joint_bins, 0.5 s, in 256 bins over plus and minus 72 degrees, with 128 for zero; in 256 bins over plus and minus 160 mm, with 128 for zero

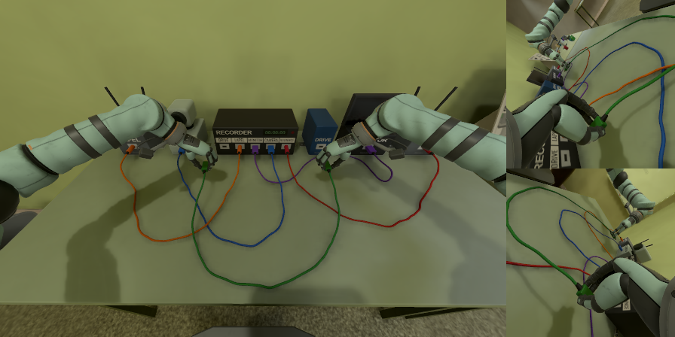R joints 80 70 -59 86 142 -80 -42, 573 -232 87, 14 0 -99, 1 100 0, 14, tips 12 26 105, 17 52 105, 3 52 105. L joints 83 61 -58 88 133 -77 -31, 573 147 88, 14 0 -99, 0 100 0, 14, tips 14 -24 104, 18 -50 106, 3 -50 105. Torso joints 178. Base. Head 0 32. Camera 196 -2 447, 71 0 -70, 0 -100 0

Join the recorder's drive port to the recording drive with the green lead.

128 129 128 129 128 128 128 0 128 128 128 128 128 128 128 128 128 128 129 128 129 128 128 128 0 127 128 127 128 128 128 128 127 128 128 176 98 128 128 128
